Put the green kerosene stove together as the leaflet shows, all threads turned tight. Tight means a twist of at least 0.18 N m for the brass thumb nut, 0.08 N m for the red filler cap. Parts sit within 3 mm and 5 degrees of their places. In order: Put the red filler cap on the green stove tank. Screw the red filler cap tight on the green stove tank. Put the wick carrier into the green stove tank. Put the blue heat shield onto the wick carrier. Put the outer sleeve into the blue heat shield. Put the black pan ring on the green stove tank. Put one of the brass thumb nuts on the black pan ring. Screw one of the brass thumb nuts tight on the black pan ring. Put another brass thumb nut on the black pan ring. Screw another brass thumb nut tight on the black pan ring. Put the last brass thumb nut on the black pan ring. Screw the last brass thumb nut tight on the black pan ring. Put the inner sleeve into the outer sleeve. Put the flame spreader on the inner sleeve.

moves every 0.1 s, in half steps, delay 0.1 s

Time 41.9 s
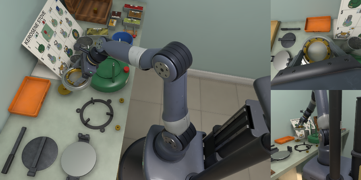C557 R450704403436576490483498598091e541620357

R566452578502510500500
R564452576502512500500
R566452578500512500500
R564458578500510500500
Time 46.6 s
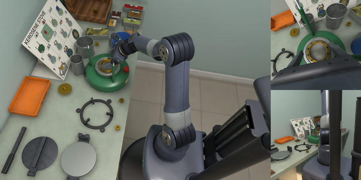C557 R482720442437577514521499598093e547625373

R503398505497518495500
R508402513497520495492
R520418538497526495500
R534448566499528496492
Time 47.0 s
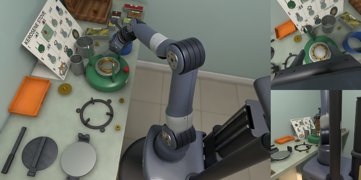C557 R483698443442579521534500594078e551620362

R541484584499526496500
R544514590498524498492
R546532591500522498500
R546534591500520498492
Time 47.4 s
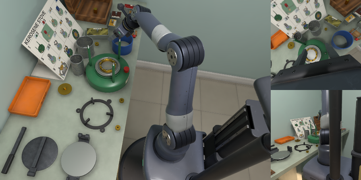C557 R491693460449581530552501585062e551622368

R544534588500520498500
R544534590502522498492
R544534590502522500500
R546534589502520500493
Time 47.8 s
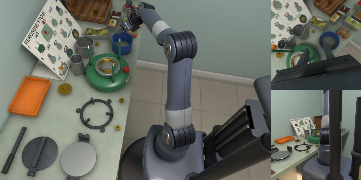C557 R501700480456581538565500576046e550629381

R544538586504520501500
R541546584504522501493
R535560571504522501500
R529576556504520501495
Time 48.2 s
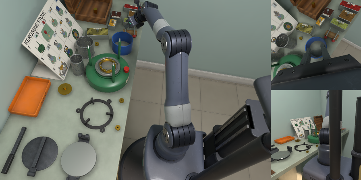C557 R511709500462581545576500565032e551639394

R518580536504516503500
R509576518502514502500
R505558505502510500500
R502534500
